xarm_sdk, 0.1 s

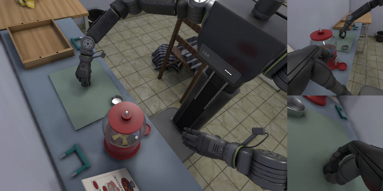R 516 -395 811, 0 0 -100, 71 71 0, 28, tips 12 16 105, 20 55 106, 6 58 105, -8 34 56, -18 33 49. L 364 162 1041, -43 -38 -82, -65 76 0, 81, tips 13 10 103, 18 -89 104, 3 -90 105, -11 -90 102, -24 -88 86. Base. Camera 704 176 1528, -45 -39 -80, -80 59 16
right.set_servo_cartesian([516.3, -395.1, 811.0, -180.0, -0.2, 134.9])
right.set_gripper_position(296)
right.move_thumb(12.4, 16.0, 104.5)
right.move_index(20.4, 55.3, 105.8)
right.move_middle(5.7, 58.0, 105.3)
right.move_ring(-8.5, 34.2, 55.6)
right.move_little(-18.3, 33.3, 49.4)
left.set_servo_cartesian([364.3, 162.5, 1040.8, -179.7, -34.9, -139.4])
left.set_gripper_position(850)
left.move_thumb(12.6, 10.3, 103.3)
left.move_index(17.7, -89.0, 104.2)
left.move_middle(3.3, -89.5, 105.2)
left.move_ring(-10.5, -90.1, 102.1)
left.move_little(-23.6, -87.9, 85.7)
base.move(0.0, 0.0, 0.0)

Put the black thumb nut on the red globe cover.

right.set_servo_cartesian([516.3, -395.2, 810.9, -180.0, -0.2, 134.9])
right.set_gripper_position(114)
right.move_thumb(14.4, 36.0, 99.5)
right.move_index(19.4, 48.3, 102.8)
right.move_middle(4.7, 49.0, 102.3)
right.move_ring(-8.5, 34.2, 53.6)
right.move_little(-17.3, 33.3, 47.4)
left.set_servo_cartesian([364.3, 162.4, 1040.8, -179.7, -34.9, -139.4])
base.move(0.1, 0.0, 0.0)
